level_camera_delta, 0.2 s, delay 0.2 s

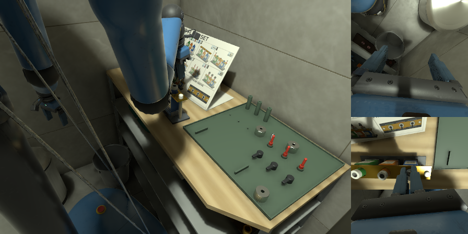R 27 384 775, 16 98 13, 64 0 -77, 11. L -579 683 842, 0 100 0, -92 0 40, 94. Base. Camera 1290, 2 61 79, 100 -2 0

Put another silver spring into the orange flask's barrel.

R438502550500499500497 L500500500 B500500500
